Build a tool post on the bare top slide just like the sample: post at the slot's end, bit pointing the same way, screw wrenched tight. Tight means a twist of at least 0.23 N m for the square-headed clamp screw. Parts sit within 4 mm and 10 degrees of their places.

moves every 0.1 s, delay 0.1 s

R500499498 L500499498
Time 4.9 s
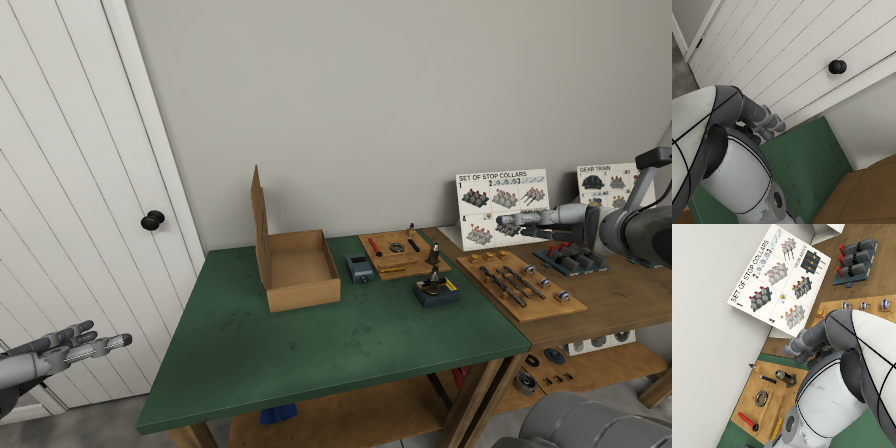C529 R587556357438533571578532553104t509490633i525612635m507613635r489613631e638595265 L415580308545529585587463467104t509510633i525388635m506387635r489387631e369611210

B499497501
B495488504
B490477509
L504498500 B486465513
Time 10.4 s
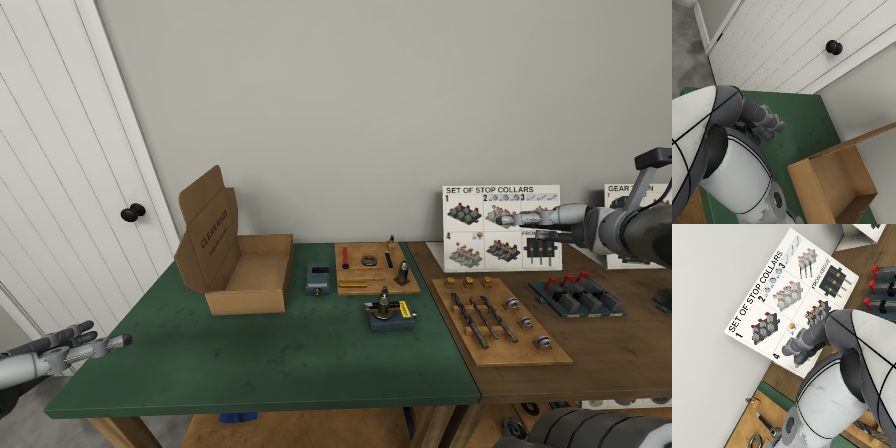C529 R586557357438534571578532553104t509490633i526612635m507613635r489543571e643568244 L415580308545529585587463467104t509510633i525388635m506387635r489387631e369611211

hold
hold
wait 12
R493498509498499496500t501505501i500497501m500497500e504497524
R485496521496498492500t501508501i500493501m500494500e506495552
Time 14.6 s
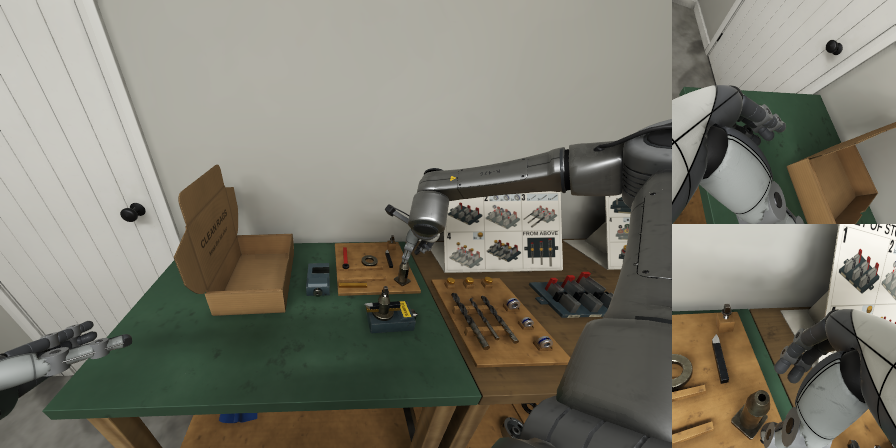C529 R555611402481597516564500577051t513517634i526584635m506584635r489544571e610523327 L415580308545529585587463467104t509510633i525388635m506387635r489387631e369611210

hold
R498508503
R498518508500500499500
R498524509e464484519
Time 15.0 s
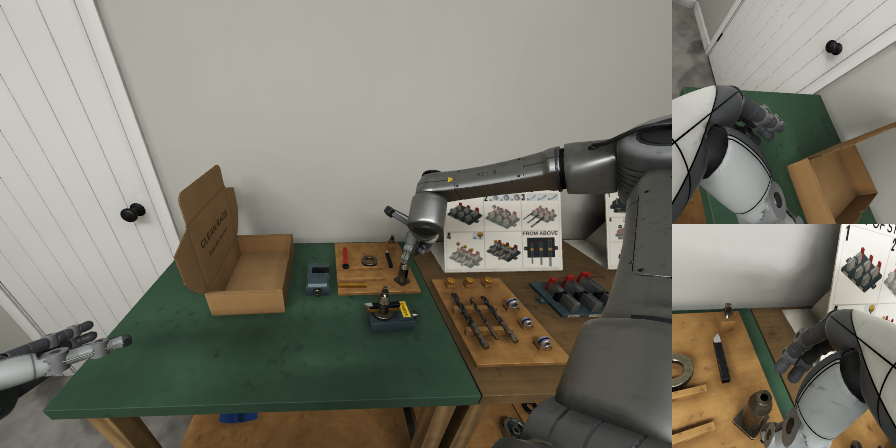C529 R554613403481597516564500577051t513517634i526584635m506584635r489544571e608522328 L415580308545529585587463467104t509510633i525388635m506387635r489387631e369611210

R498525508e463485518
R499522504e467489516
R501519499e475496513
R501514498e484500509
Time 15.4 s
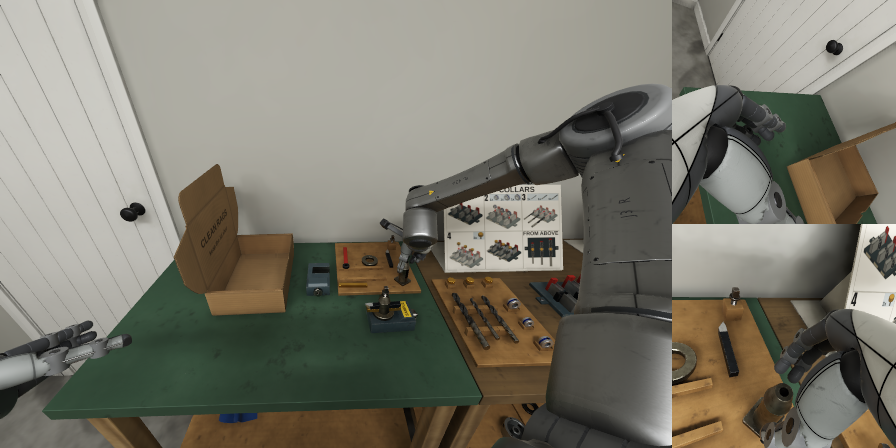C529 R554624406482597515564500577051t513517634i526584635m506584635r489544571e594517334 L415580308545529585587463467104t509510633i525388635m506387635r489387631e369611210

R500509498
R500504498
hold
hold
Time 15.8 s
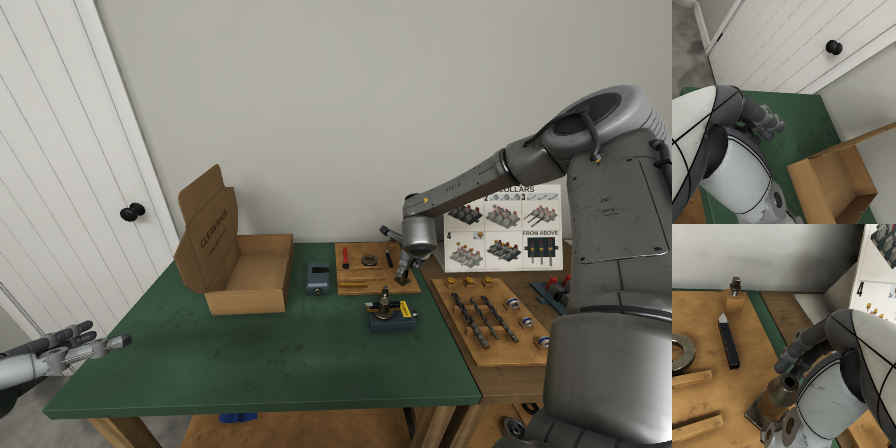C529 R554628406482597516564500577051t513517634i526584635m506584635r489544571e590517337 L415580308545529585587463467104t509510633i525388635m506387635r489387631e369611210

hold
Rt501505500i500497500m500497500
Rt501508500i500493500m500493500
Rt502511500i500490500m500490500
Rt502511500i500489500m500489500
Rt502510500i500490500m500489500
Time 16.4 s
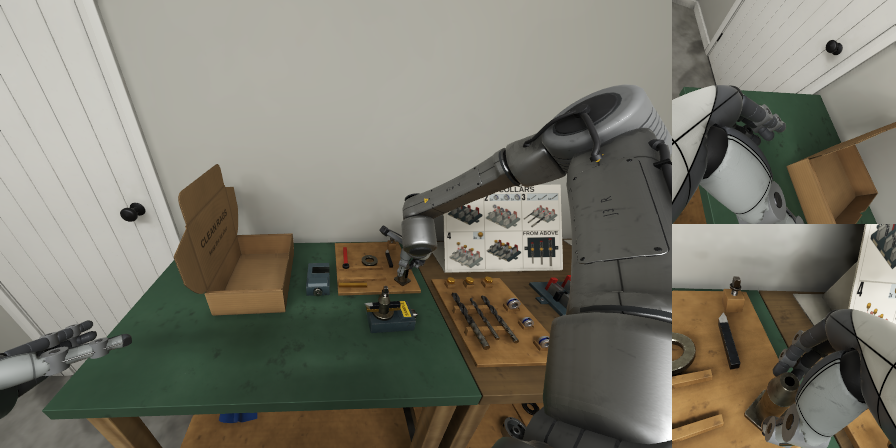C529 R554628406482597516564500577037t514525634i526578635m506577635r489544571e590517337 L415580308545529585587463467104t509510633i525388635m506387635r489387631e369611210

Rt501503500i500495500m500495500
Rt500503499i499498499m500498499
Rt501514496i499494498m500494497r500500498
Rt502524491i498489496m500489494r500500497
Rt503527490i498487496m500487494r500500497
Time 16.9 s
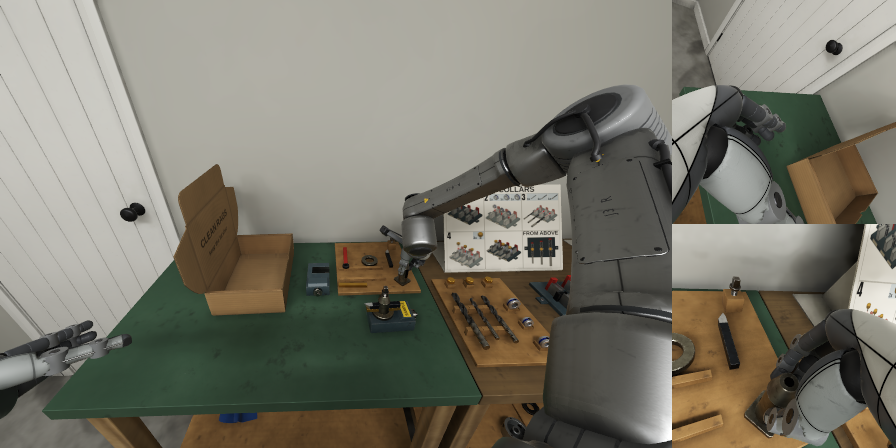C529 R554628406482597516564500577024t515531634i526571635m506571636r489544571e590517337 L415580308545529585587463467104t509510633i525388635m506387635r489387631e369611210

R500492499t502526491i498486496m499486495r500500497
R500480499t502526491r500500497
R501470494t502526490r500500497
R503466484t502527490r500501497
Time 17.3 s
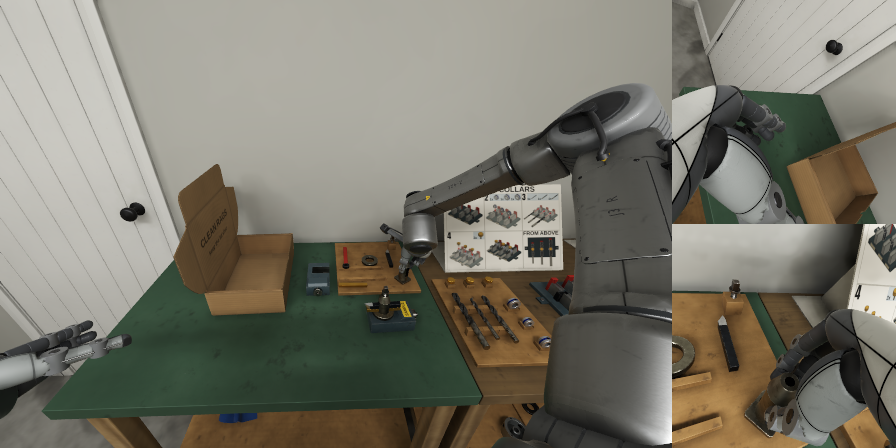C529 R554625406482597515564500577022t516532634i526570635m506570635r489544567e592516335 L415580308545529585587463467104t509510633i525388635m506387635r489387631e369611210

R505467474500501500500t502527490r500501497
R507468464t502526490r500501497
R506469459500500500500t502526490r500501497e564568470
R505471459t502526490
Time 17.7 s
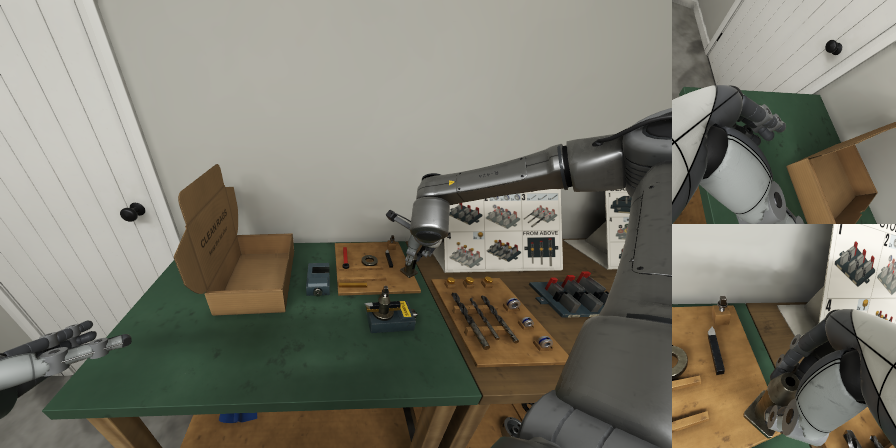C529 R556611397482597516565499576021t516533634i526571635m506570635r489545563e613524324 L415580308545529585587463467104t509510633i525388635m506387635r489387631e369611210

R508475465t502526490r500501498
R504480473t502526490r500501499
R503486482t502526490
Rt501526490
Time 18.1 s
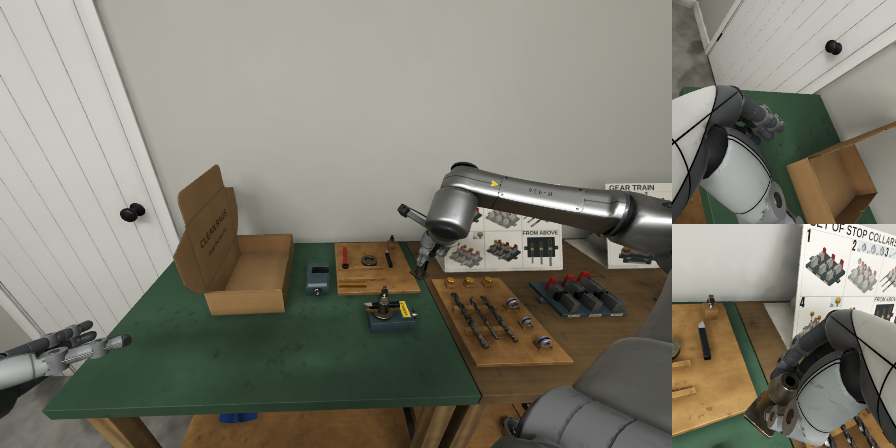C529 R558601383482597516565499576021t516533634i526571635m506570635r489546560e628548315 L415580308545529585587463467104t509510633i525388635m506387635r489387631e368611210

R501497497t501526490
Rt501526490
Rt501526490
Rt501526490e499503502
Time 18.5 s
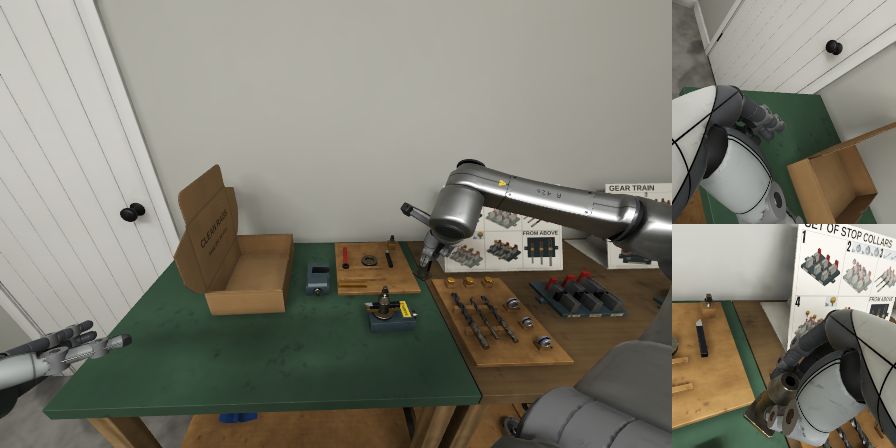C529 R559600381482597516565500576021t516533634i526571635m506570635r489547560e629549314 L415580308545529585587463467104t509510633i525388635m506387635r489387631e369611210

Rt501526490e499510503
Rt501526491e499519504
Rt501526491e499523504
Rt501526490e499526504
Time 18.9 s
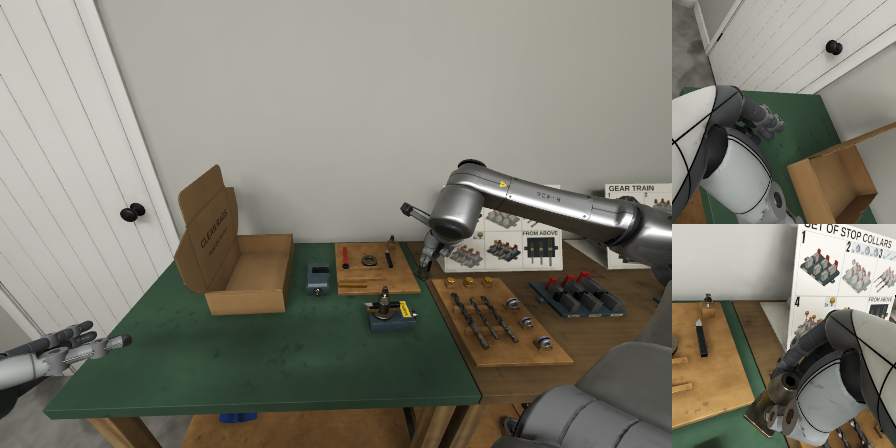C529 R559600381482597516565499576021t516533634i526571635m506570635r489547560e629554315 L415580308545529585587463467104t509510633i525388635m506387635r489387631e369611210

R495498501500501500500t501526490e494517510 Le500499500
R483498506501505498500t501526490m501487494e482488526
R474498510502508497500t501526490e472463536
R476496511504509496500t500526490e471465534
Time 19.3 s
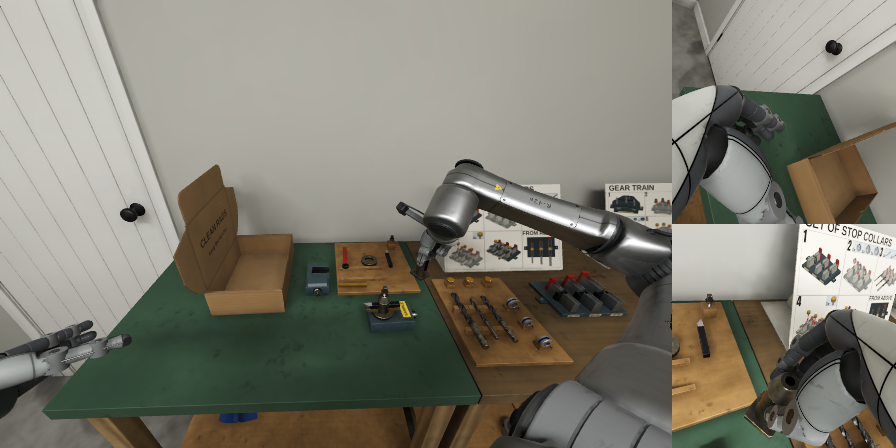C529 R555600383483597516567499574022t516533634i526571635m506570635r489547560e625559320 L415580308545529585587463467104t509510633i525388635m506387635r489387631e368611210

R481496510504509497500t500526490e475495530
R482496508504508498500t500526490
R479498509504507498500t500526491
R473499512504509499500t500526491e465520535
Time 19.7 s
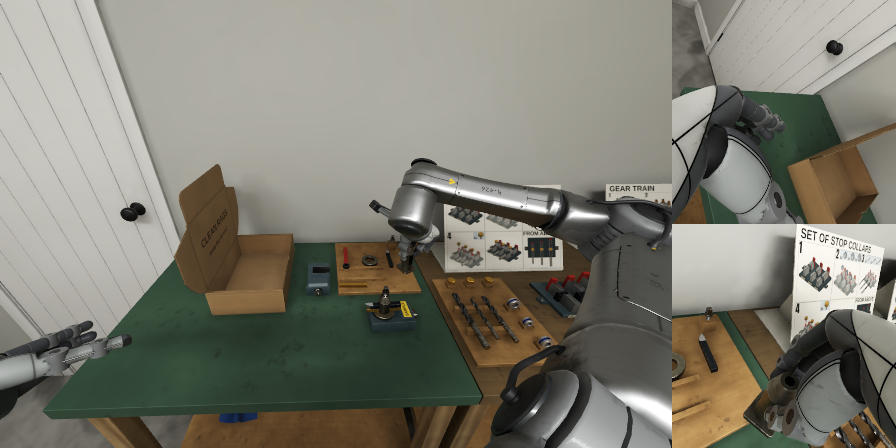C529 R547600388491597523576492565022t516533634i526570635m507570635r489547560e615554333 L415580308545529585587463467104t509510633i525388635m506387635r489387631e369611210

R467499514504510500500t500526490e459495535
R463498516505512501500t501526490e456478533 Le500500497
R459499519504514504500t501526491e451477532
R456502522502515507500t501526491e447486530
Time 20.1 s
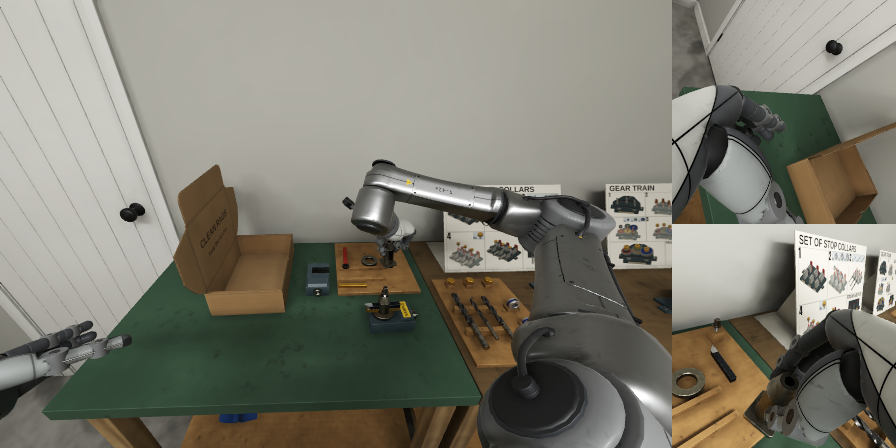C529 R534601394496595530585488552022t516532634i526570635m507570635r489547560e598556347 L415580308545529585587463467104t509510633i525388635m506387635r489387631e369611209

R454505525499515508500t501526491e446497527
R455510525497515508500t501526491e445508524
R456517523495515506500t501526491e443509520
R461525519495515504500t501526491e444507516
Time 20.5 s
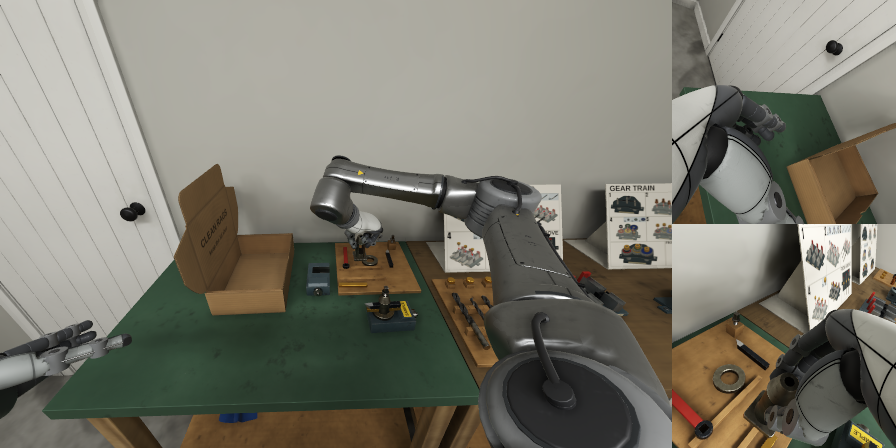C529 R515604405493595530595497531022t516532634i526570635m507570635r489547560e576553358 L415580308545529585587463467104t509510633i525388635m506387635r489387631e369611210

R470532514496514503500t501526491e450503512
R480534509498511502500t501526491e460501508
R491530503499506501500t501526491e476503504
R498521500t501526491e488503502
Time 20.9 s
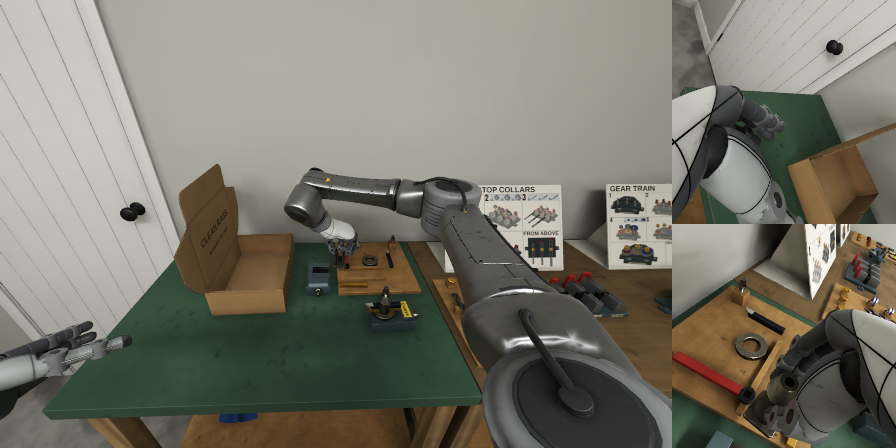C529 R502617411495597525599502511022t516532634i526570635m507570635r489547560e556554363 L416580307545529585587463467104t509510633i525388635m506387635r489387631e369611210

R502510498t501526491e495500501
Rt501526491
Rt501526491
Rt501526491
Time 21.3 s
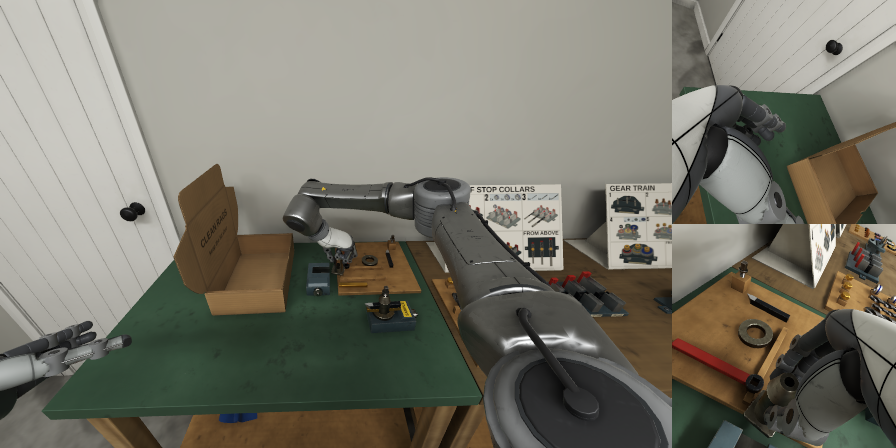C529 R501623412495597525600502509022t516532634i526570635m507570635r489547560e553554363 L416580307545529585587463467104t509510633i525388635m506387635r489387631e369611210

R499499498t501526491
R496501499499502500500t501526491
R494503500498503499500t501526491e484502501
R494503500t501526491e484498501
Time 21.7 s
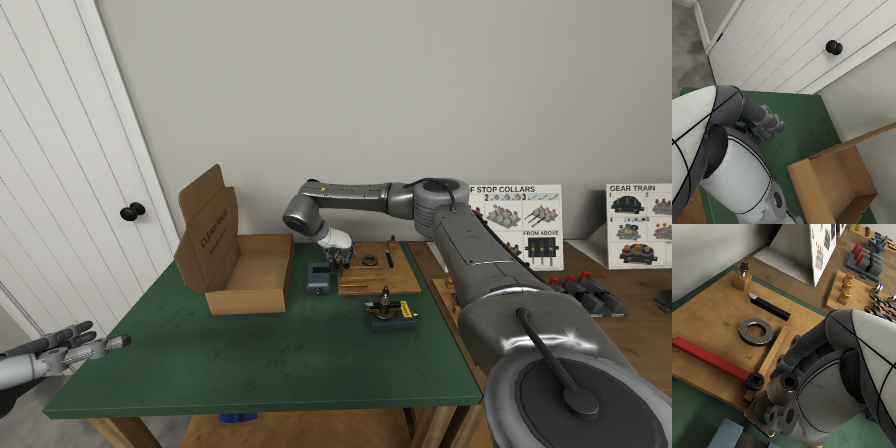C529 R501624412495597524600503508022t516532634i526570635m507570635r489547560e552555363 L416580307545529585587463467104t509510633i525388635m506387635r489387631e369611210

R496501499500499500500t501526491e491497501
R498500496500497500500t501526491e497499500
R499498495500494500500t501526491
R498498497500490500500t501526491
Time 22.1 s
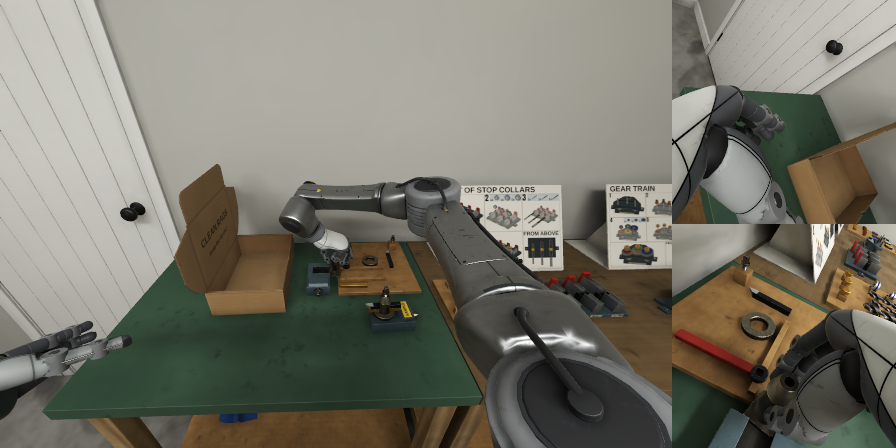C529 R499626412496597522600502509022t516532634i526570635m507570635r489547560e549554363 L416580307545529585587463467104t509510633i525388635m506387635r489387631e369611210

R497498499500488500500t501526491
R497498500500489500500t501526491
R497498500500492500500t501526491
Rt501526491
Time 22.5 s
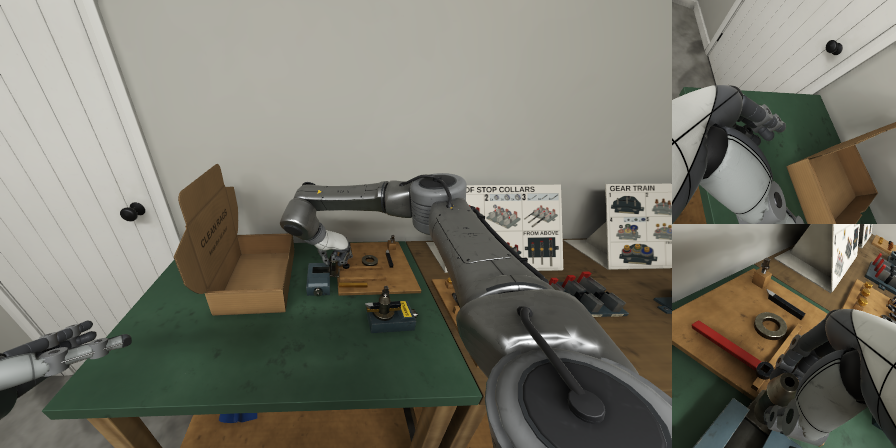C529 R497625412493597522597502524022t516532634i526570635m507570635r489547560e552552363 L416580307545529585587463467104t509510633i525388635m506387635r489387631e369611210

Rt501526491
Rt501526491
Rt501526491
R501498499500499500500t501526491
Rt501526491
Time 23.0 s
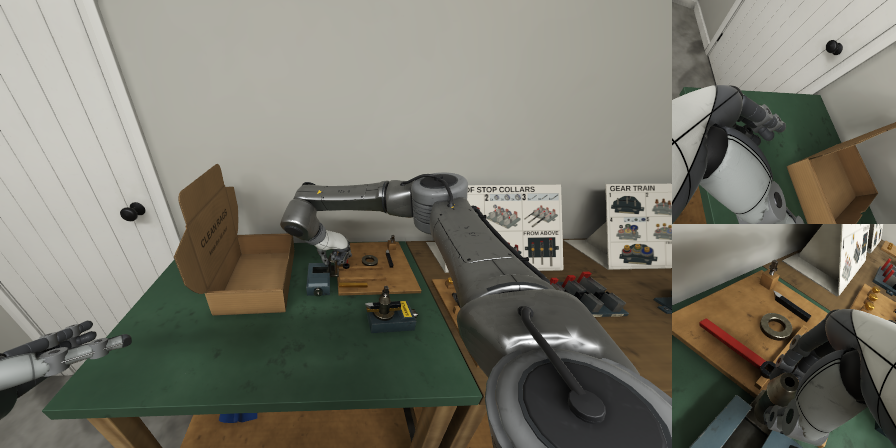C529 R497625412492597521596502527022t516532634i526570635m507570635r489547560e552552363 L416580307545529585587463467104t509510633i525388635m506387635r489387631e369611210

R496498498t501526491
R490497498500499498500t501526491
R484497498t501526491
R480497498t501526491
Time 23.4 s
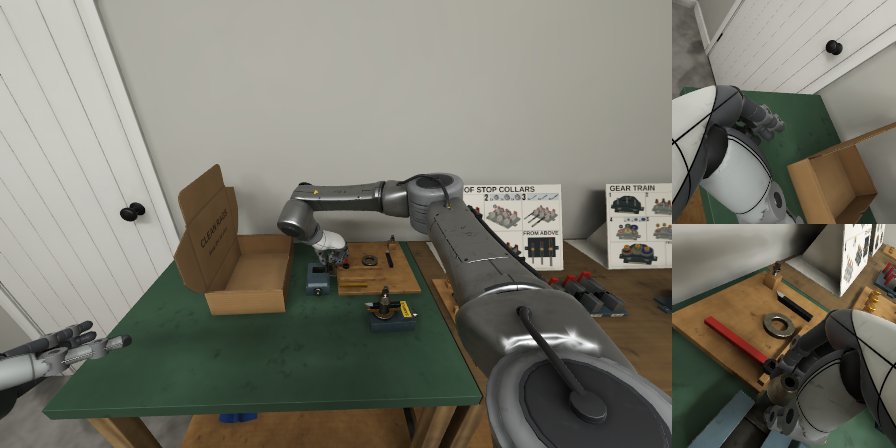C529 R494625412494598521596500529022t516532634i526570635m507570635r489547560e550552363 L416580307545529585587463467104t509510633i525388635m506387635r489387631e369611210

R480497498t501526491
R484498498t501526491
R488498498t501526491
R491498498t501526491
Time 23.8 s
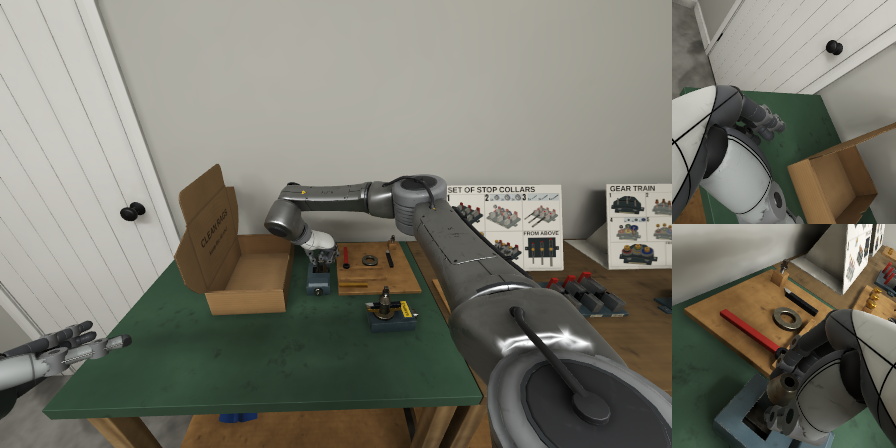C529 R487625411494598521596500529022t516532634i526570635m507570635r489547560e543553364 L416580307545529585587463467104t509510633i525388635m506387635r489387631e369611210

R496497499501500500500t501526491
R499497499t501526491
Rt501526491
Rt501526491
R500499498500500500500t501524491i498488496m499488495
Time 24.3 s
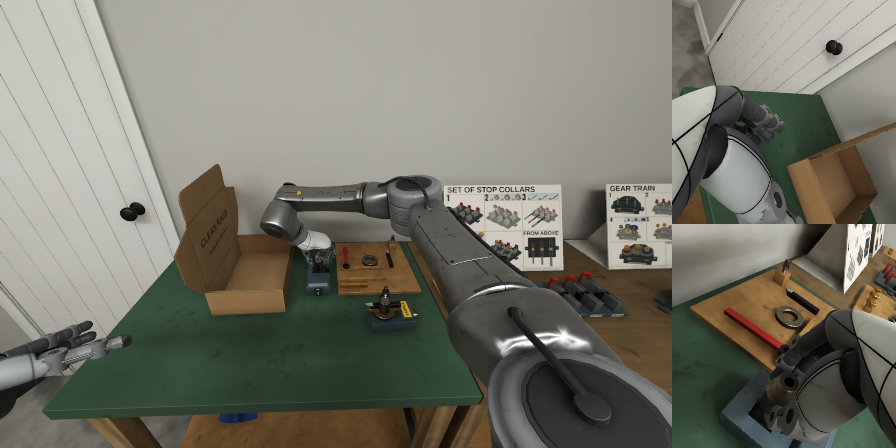C529 R485625411494598521596500529022t516532634i526570635m507570635r489547560e540553363 L416580307545529585587463467104t509510633i525388635m506387635r489387631e369611210

Rt500511497i499495499m499494498
R500498499t500499500i500501500m501500500
Rm501500500
Rm500501500
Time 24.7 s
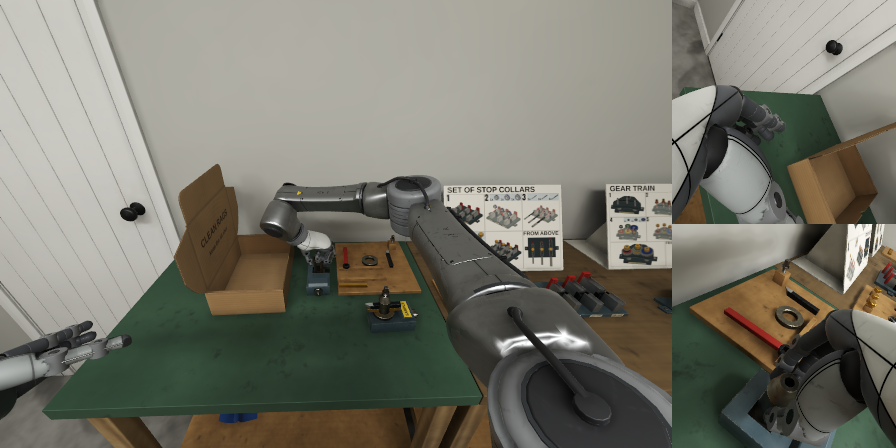C529 R485625412494598521596500529025t515531634i526572636m507571636r489547560e540554364 L416580307545529585587463467104t509510633i525388635m506387635r489387631e369611210

Rt500499500i500501500
Rt500498500i500502500m500501500
Rt499494500i500505500m500505499r500499502
Rt499492500i500508500m500509499r500498505
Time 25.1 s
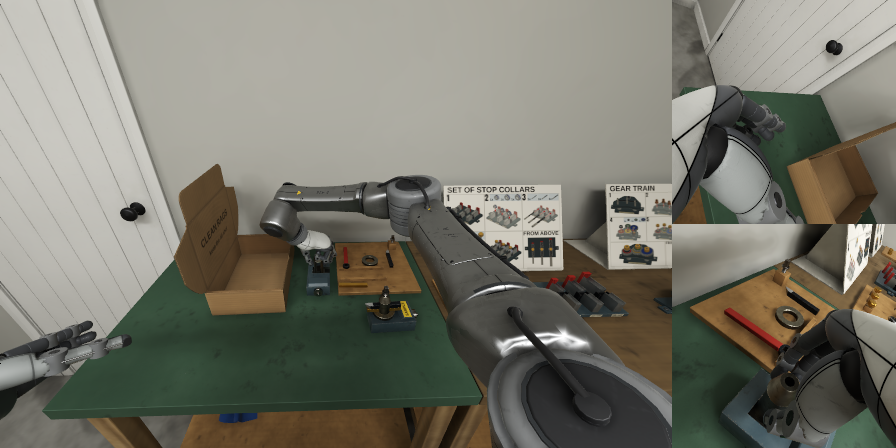C529 R485625412494598521596500529029t515529634i526574636m507573636r489547560e540554364 L416580307545529585587463467104t509510633i525388635m506387635r489387631e369611210

Rt498490500i500510500m500511499r500499506
Rt498490500i500510500m500510500r500499506
Rt498489500i500510500m500509501r500499505
Rt498491500i500509500m500508501r500499504
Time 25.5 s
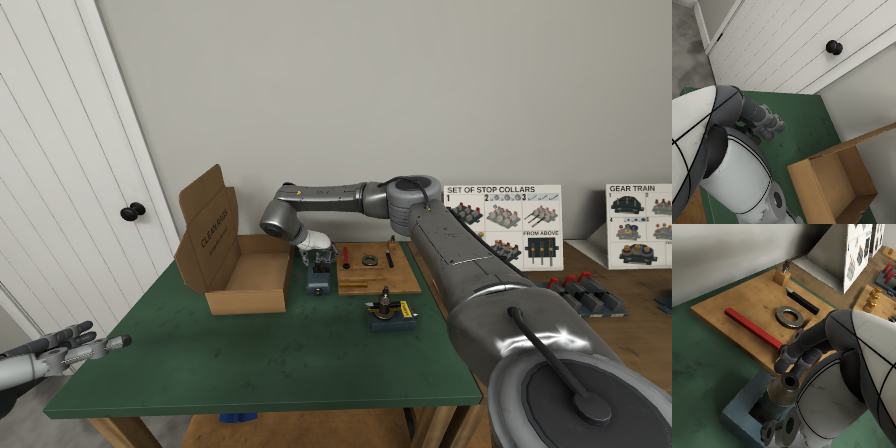C529 R485625412494598521596500529053t513517634i526586636m507586635r489545567e540554364 L416580307545529585587463467104t509510633i525388635m506387635r489387631e369611210

Ri499505500m500505500r500499503
hold
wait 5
R501498499
R501491498
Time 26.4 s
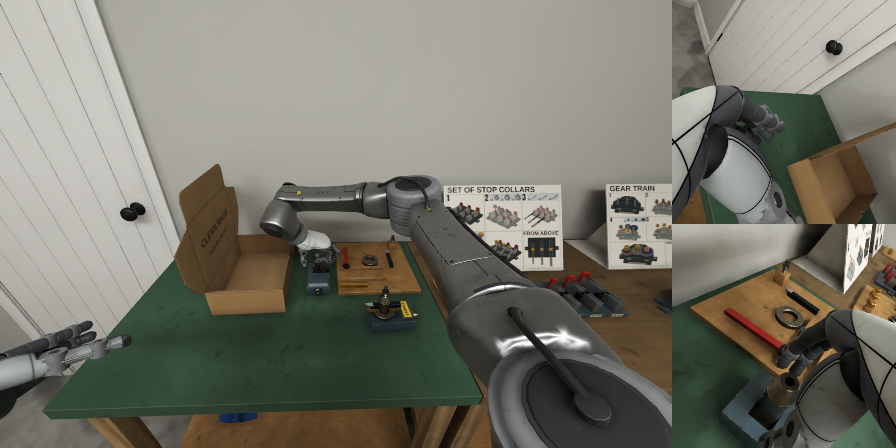C529 R485625412494598521596500529067t512510634i525593636m507593635r489543571e540554364 L416580307545529585587463467104t509510633i525388635m506387635r489387631e369611210

R501480498
R501472498
R502470498
R513474503500499500500e508478498
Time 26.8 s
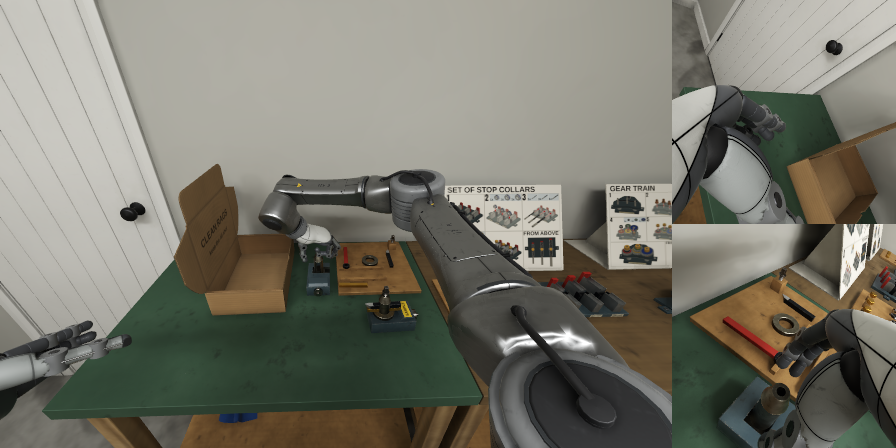C529 R485618411494597521596500529067t512510634i525593636m507593635r489543571e541550363 L416580307545529585587463467104t509510633i525388635m506387635r489387631e369611210

R527480510501498500500e520477497
R541485516503497500500e532486497
R549490518506497500500e541492495
R553494520504497499500
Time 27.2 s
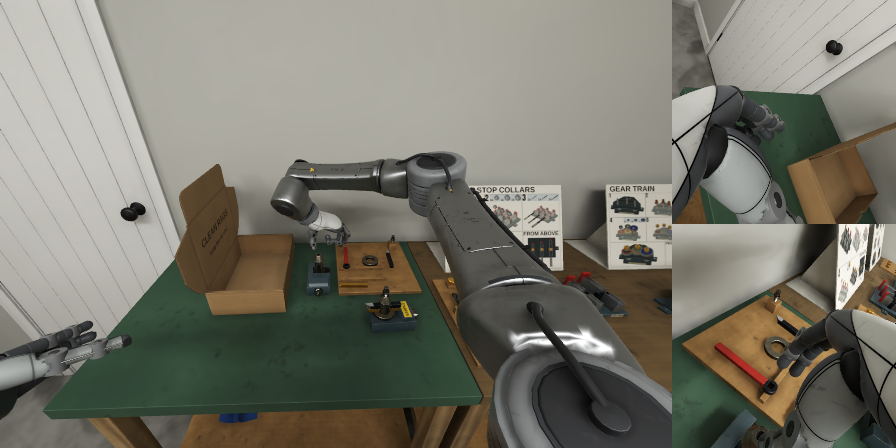C529 R495610415493597523595499531067t512510634i525593636m507593635r489543571e551542362 L416580307545529585587463467104t509510633i525388635m506387635r489387631e369611210

R553498521499497497500
R548502521492497496500
R541506519487497495500
R534512517485498496500
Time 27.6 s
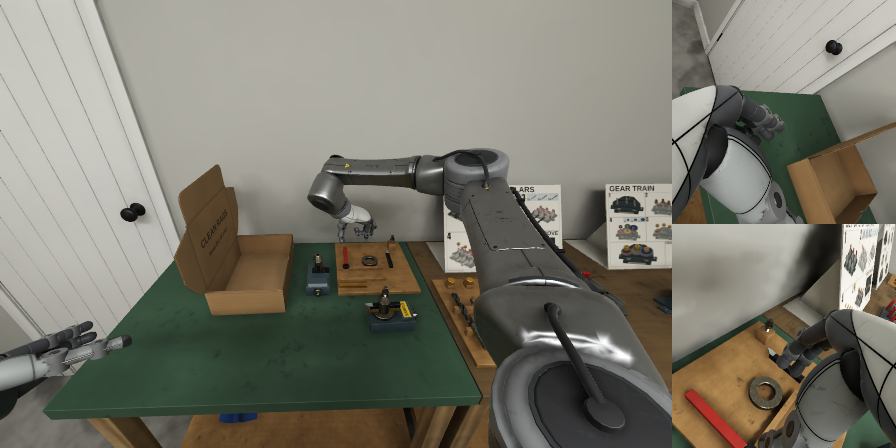C529 R516609425495598521593497536067t512510634i525593636m507593635r489543571e565540360 L415580308545529585587463467104t509510633i525388635m506387635r489387631e369611210

R529518514485498496500
R519522508490498497500
R509522503496499499500
R502515499
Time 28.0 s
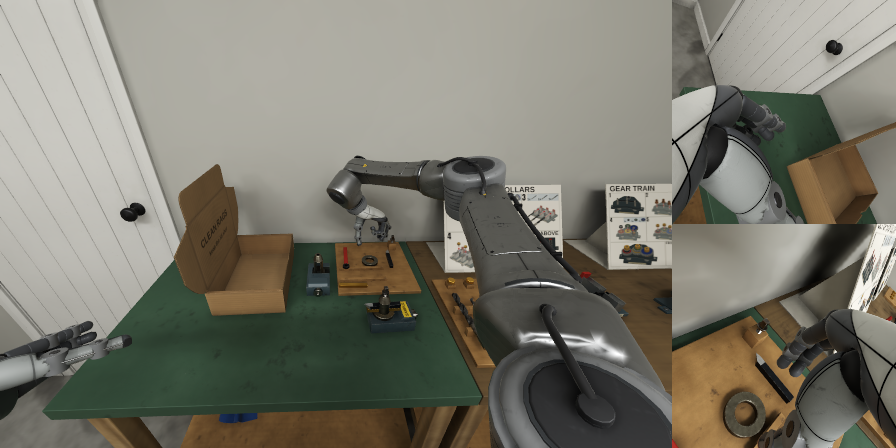C529 R529617430501600501592499539067t512510634i525593636m507593635r489543571e565544360 L415580308545529585587463467104t509510633i525388635m506387635r489387631e369611210

hold
hold
hold
R500509500
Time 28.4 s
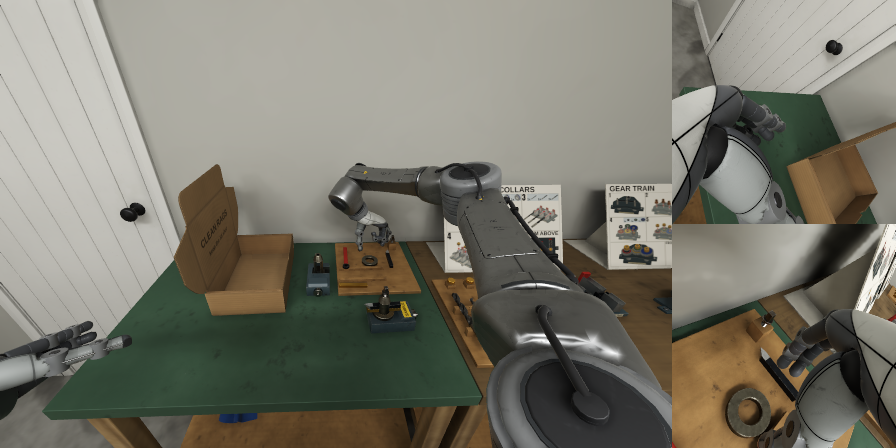C529 R529621430501600500592499539067t512510634i525593636m507593635r489543571e565546361 L416580307545529585587463467104t509510633i525388635m506387635r489387631e369611210

R500519501
R500525501
R500524500
R500521499
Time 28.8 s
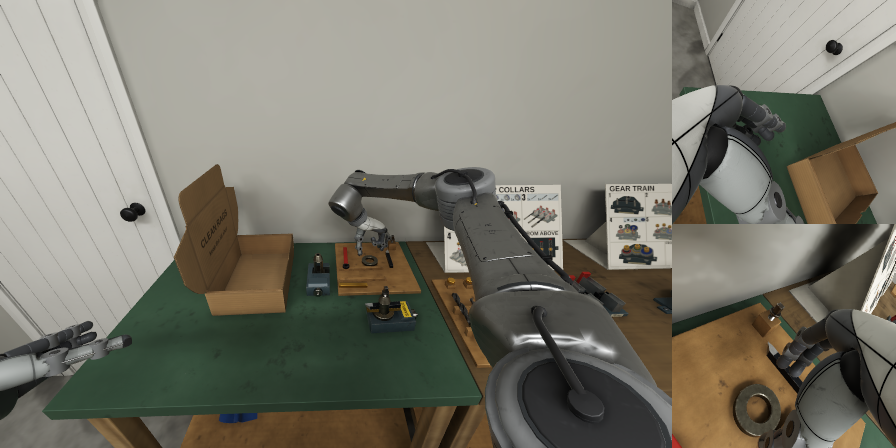C529 R529628431501600500592499539067t512510634i525593636m507593635r489543571e563550361 L416580308545529585587463467104t509510633i525388635m506387635r489387631e369611210

R500517498
R500513498
R500509499
R500504499
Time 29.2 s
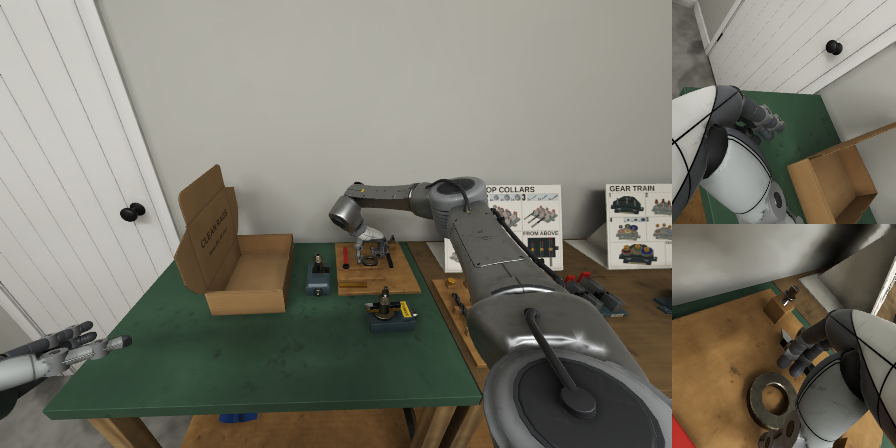C529 R529636431501600500592499539067t512510634i525593636m507593635r489543571e562554362 L416580307545529585587463467104t509510633i525388635m506387635r489387631e369611210

hold
hold
Rt501503500i500497500m500497500
Rt501507500i500494500m500493500
Rt502510500i500491500m500490500
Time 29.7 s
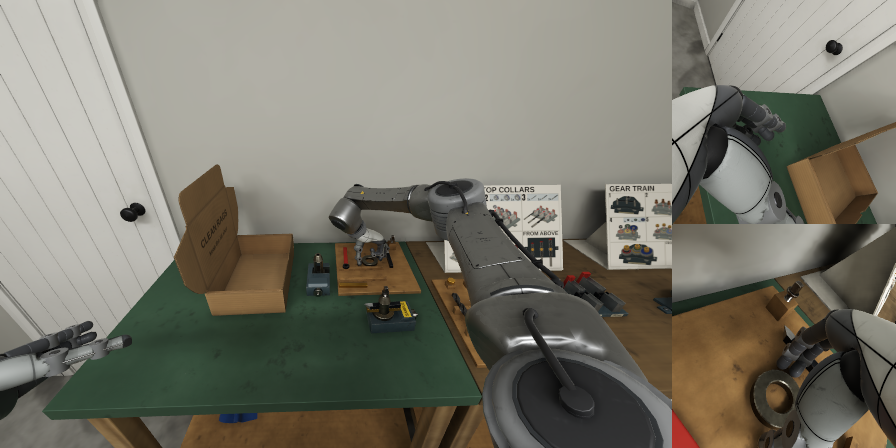C529 R529637431501600500592499539065t512510634i525591636m507591635r489543571e561555362 L416580308545529585587463467104t509510633i525388635m506387635r489387631e369611210

Rt502511500i500490500m500489500
Rt500501500i501500500m499500500
Rt500504499i500501499m500500499r500500499
Rt500510498i500498499m500498498r500500497
Rt500511499i499496500m500495499
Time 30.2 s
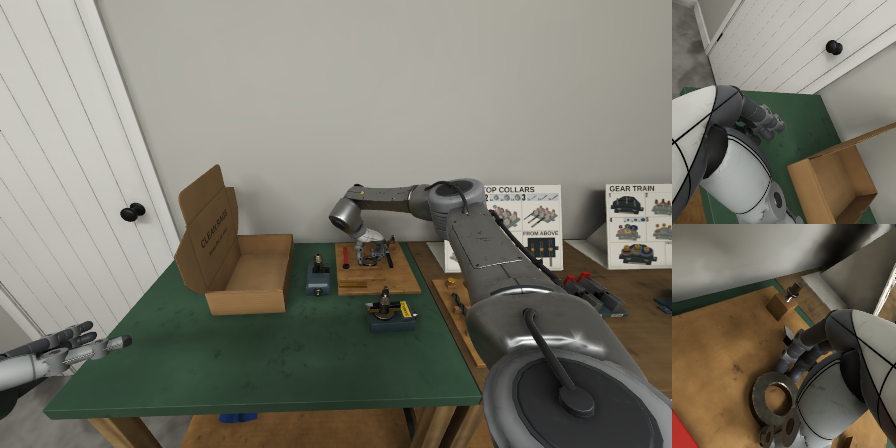C529 R529637431500600500592499539054t513515634i526585635m507585635r489543571e561555362 L416580308545529585587463467104t509510633i525388635m506387635r489387631e369611210

R500497499t501513499i499493500m500492499r500500497
R501494499t501513498r500500497
R500490498t501513498i500492499m500491499r500500497
R500488498t501513498i500493499r500501497
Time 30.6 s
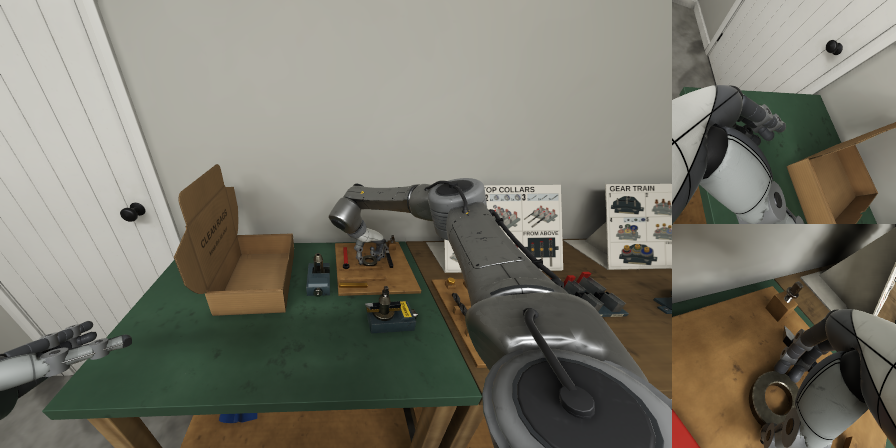C529 R529637431501600500592499539051t513517634i525584636m507584635r489543567e562555362 L416580307545529585587463467104t509510633i525388635m506387635r489387631e369611210

R499489498t501513498r500501497
Rt501514498m499493498r500501497
Rt501514498r500501497
R500498499t501514498
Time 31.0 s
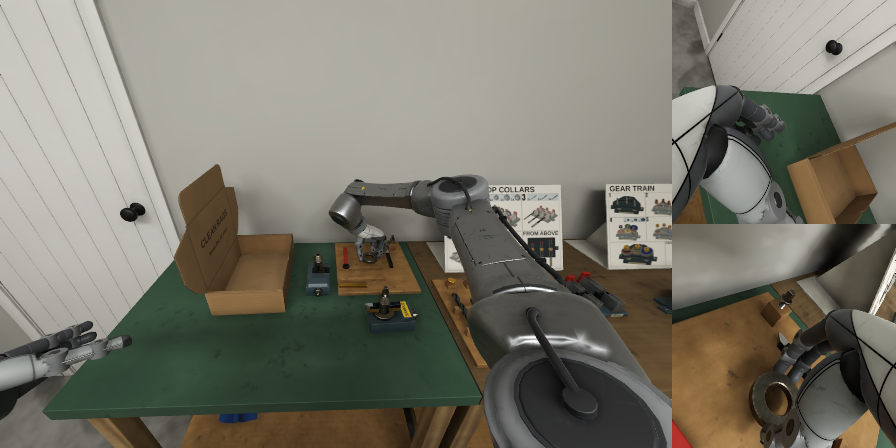C529 R529633431501600501592499539051t513517634i526583635m507584636r489545563e562553362 L416580307545529585587463467104t509510633i525388635m506387635r489387631e369611210

Rt501514498r500501498
R499490498502499500500t501514498r500502499
R496477496505496500500t501514498
R493467493509494501500t501514498
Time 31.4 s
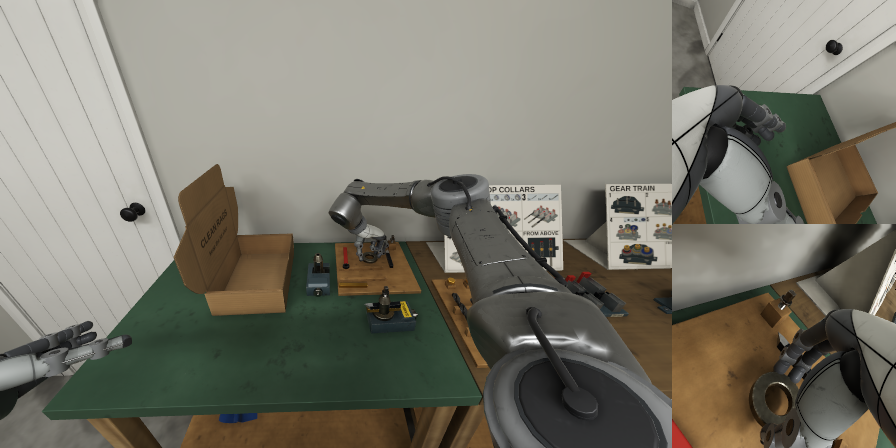C529 R529633431501600501592499540051t513517634i526583635m506584635r489546560e563552361 L416580307545529585587463467104t509510633i525388635m506387635r489387631e369611209

R488463490512493501500t501514498
R481463487515492501500t501514498
R472464485515492502500t500514498
R463470481511491502500t500514498
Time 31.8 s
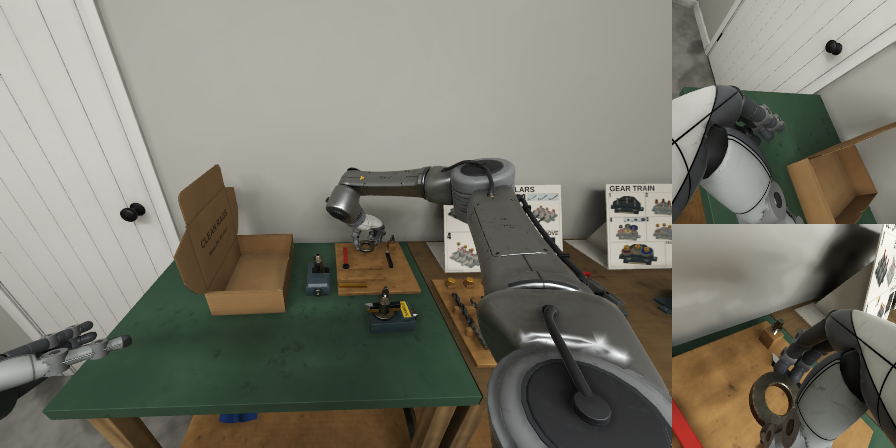C529 R524618429498598518587493548051t513517634i526583635m506584635r489547560e570543359 L416580307545529585587463467104t509510633i525388635m506387635r489387631e369611210

R454477478504490500500t500514498
R451486478497489498500t500514498
R452494481490490497500t500514498
R456501483486491496500t500514498
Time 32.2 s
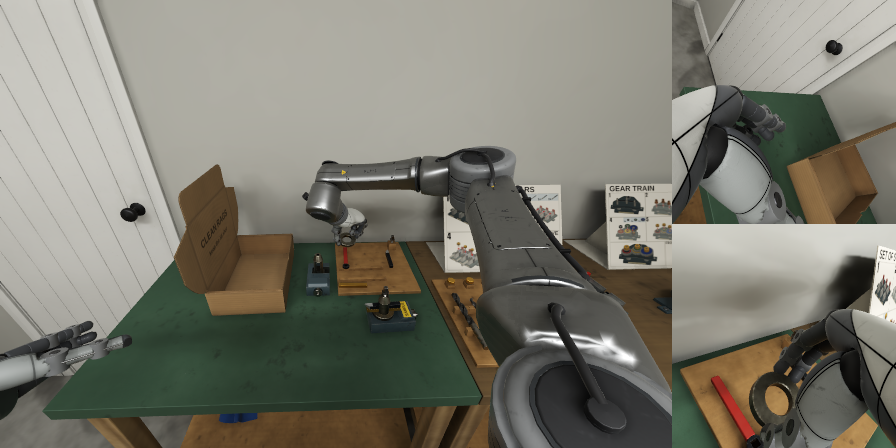C529 R506608421494596526579489560051t513517634i526583635m506584635r489547560e565539360 L415580308545529585587463467104t509510633i525388635m506387635r489387631e369611210

R460505485485492495500t500514498m501493498
R466507486487493496500t500514498i499494499
R473508488491494497500t500514498
R483505492495496498500t500514498
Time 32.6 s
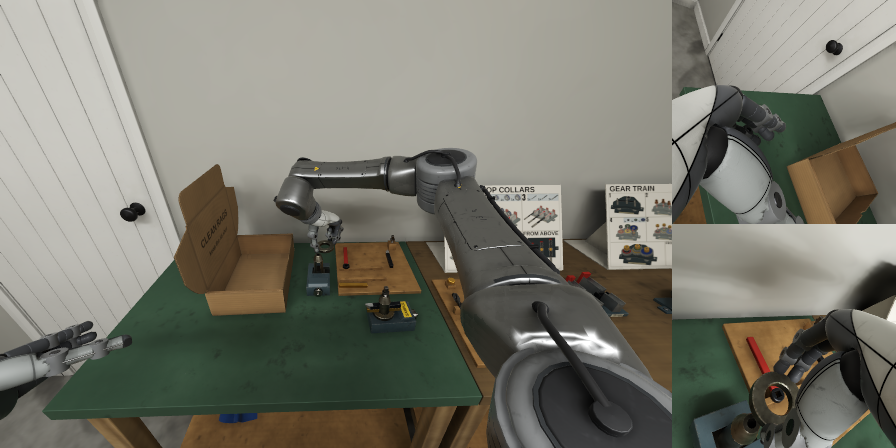C529 R489611414499600505571497570051t513517634i526583635m507584635r489547560e551541362 L416580307545529585587463467104t509510633i525388635m506387635r489387631e369611210

R493502495t500514498
R499499498t500514498
Rt500514498
Rt500514498
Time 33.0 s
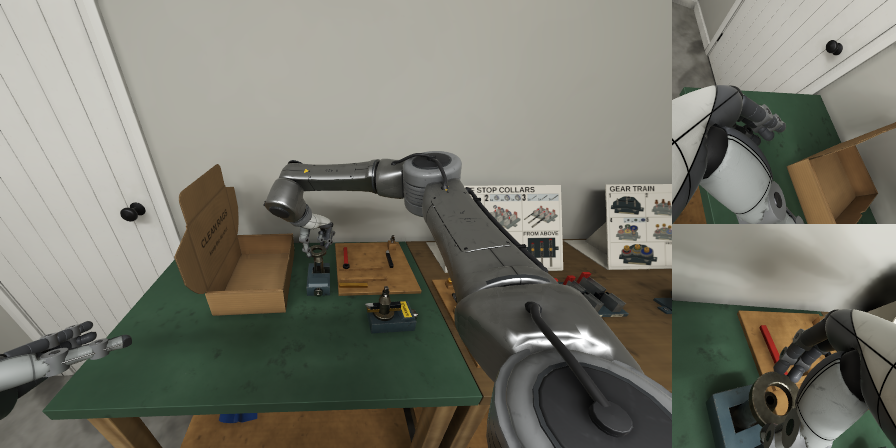C529 R485613411501600501569499573051t513517634i526583635m507584635r489547560e546542363 L416580307545529585587463467104t509510633i525388635m506387635r489387631e369611210

Rt500514498
Rt500514498
R501499499t500514498
Rt500514498
Rt500514498
Rt501514498
Rt501514498
R501499499t501514499
R501505500500500501500t501514499
